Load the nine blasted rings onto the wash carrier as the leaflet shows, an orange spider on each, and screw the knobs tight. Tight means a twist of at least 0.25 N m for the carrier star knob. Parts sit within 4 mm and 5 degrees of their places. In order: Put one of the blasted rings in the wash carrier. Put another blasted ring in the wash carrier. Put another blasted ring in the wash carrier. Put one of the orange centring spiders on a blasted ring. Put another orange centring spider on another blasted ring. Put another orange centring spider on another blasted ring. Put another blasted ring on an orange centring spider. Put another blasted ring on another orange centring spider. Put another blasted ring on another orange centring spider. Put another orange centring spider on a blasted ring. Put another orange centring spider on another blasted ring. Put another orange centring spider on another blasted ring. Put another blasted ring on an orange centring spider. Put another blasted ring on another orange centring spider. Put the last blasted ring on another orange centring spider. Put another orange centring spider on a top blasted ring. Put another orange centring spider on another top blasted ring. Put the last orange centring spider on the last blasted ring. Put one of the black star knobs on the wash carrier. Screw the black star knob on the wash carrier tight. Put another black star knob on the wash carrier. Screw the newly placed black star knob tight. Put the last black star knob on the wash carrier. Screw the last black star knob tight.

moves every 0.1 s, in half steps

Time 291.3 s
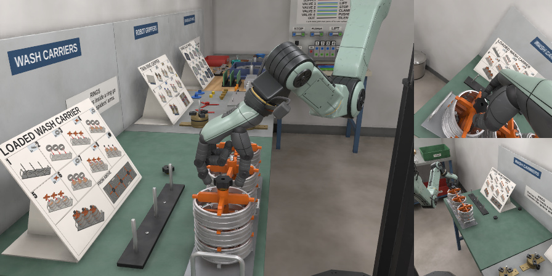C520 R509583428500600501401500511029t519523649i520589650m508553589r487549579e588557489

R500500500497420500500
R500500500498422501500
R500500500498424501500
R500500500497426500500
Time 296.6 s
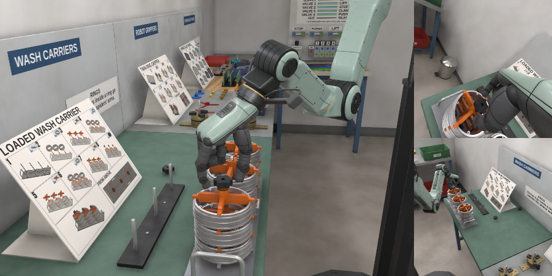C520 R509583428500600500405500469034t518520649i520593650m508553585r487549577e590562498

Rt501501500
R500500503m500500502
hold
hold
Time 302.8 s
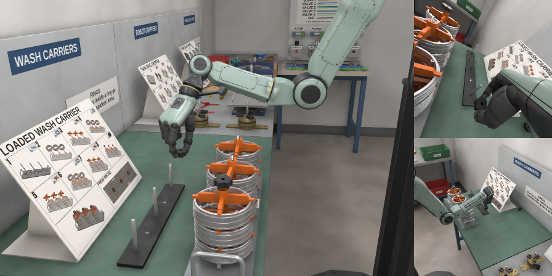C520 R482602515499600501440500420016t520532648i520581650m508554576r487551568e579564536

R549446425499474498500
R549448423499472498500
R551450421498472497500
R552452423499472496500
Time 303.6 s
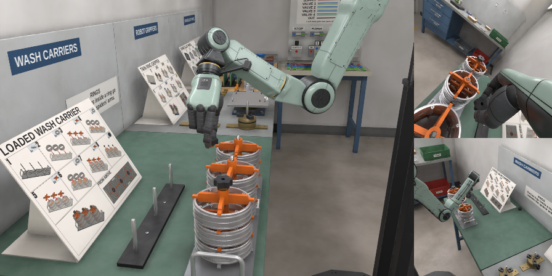C520 R504580481500600501477500403016t520532648i520581650m508554576r487551568e581564526

R551466421499472498500
R546472428499474498500
R540484440499478498500
R531496454499484498500
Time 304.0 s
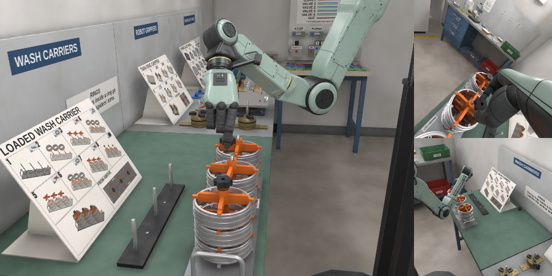C520 R514576467500600501495501400016t520532648i520581650m508554576r487551568e580563519

R520506473499490498500
R508512487
R502510496
hold
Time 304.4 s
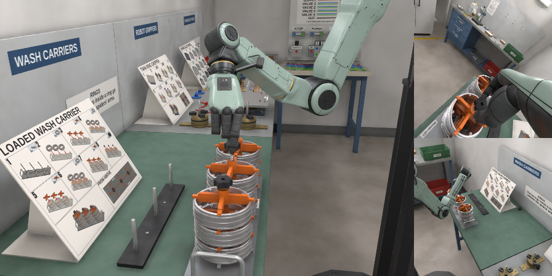C520 R516578464500600500498500400016t520532648i520581650m508554576r487551568e581563518

hold
hold
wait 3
R498506501497498500500
R498514501
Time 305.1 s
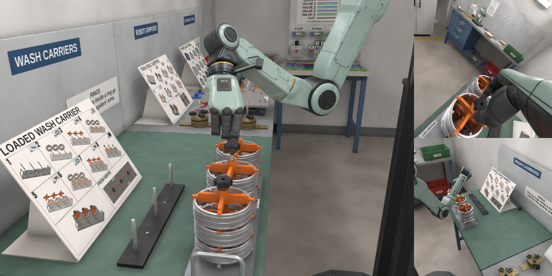C520 R515579464500600499499499400016t520532648i520581650m508554576r487551568e581564518

R498518501
R498516501
R501512502
R501510502500504500500
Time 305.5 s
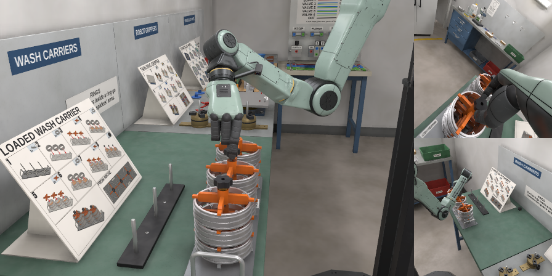C520 R515582464500600499499499400016t520532648i520581650m508554576r487551568e583564519

R500506500500524500500
R500502500500546500500
R501502502500564500500
R501502502500576500500
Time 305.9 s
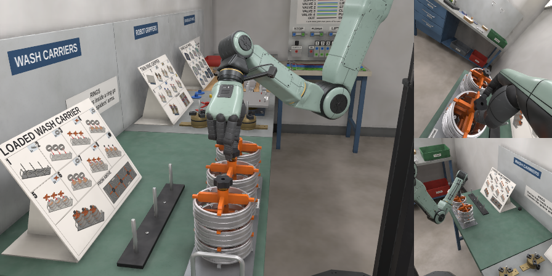C520 R515582464501600499461499408016t519532648i520581650m508554576r487551568e590567521

R501502502501580502500
R501502502501578502500
R501502502500576503500
R501502502501576502500
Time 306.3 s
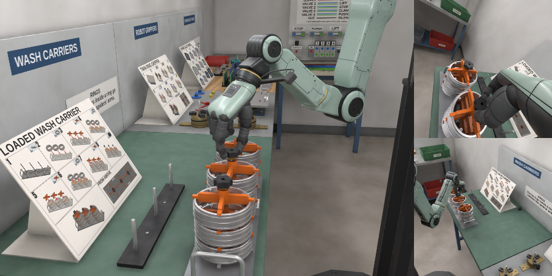C520 R515582465500600499416499445016t520532648i520581650m508554576r487551568e602570521

R501502502501576502500
R501502502501576502500
R501502502500576500500
R500502500502578499500
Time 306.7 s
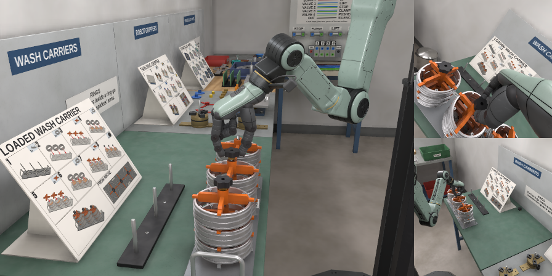C520 R516582465499600499400499501016t520532649i520581650m508554576r487551568e604570518

R500502500502580499500
R500502500503572500500
R500502500503558500500
R500500500502536499500
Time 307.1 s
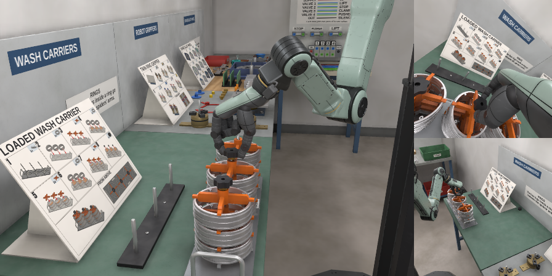C520 R516582464498600500413498549016t520532649i520581650m508554576r487551568e598567508

hold
R501502502500502500500
hold
hold
R498500501t500509498i501491498r500501499
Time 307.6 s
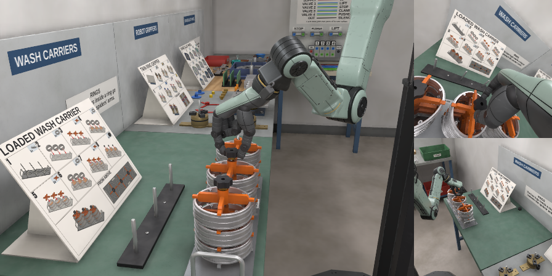C520 R516582465498600500414498552016t520532649i520581650m508554576r487551568e598567507

Rt500504499i500496499
Rt501500500i500501500r500499500
Rt500499500r500499501
Ri500501500
R500500500500494500500i500501500
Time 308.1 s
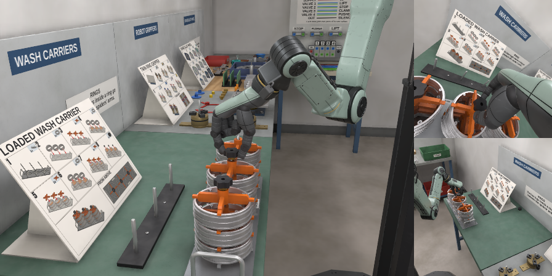C520 R516582465498600500414498551019t520530649i520582650m508554576r487551568e597567507

R499500498499462498500t500498500i500503500
R497500500500430497500t500494500i500506500m500499503r500499502
R498498501500418500500t499490500i499509500m500499507r500499506
R500498500498418501500t499489500i499510500m500500507r500499506
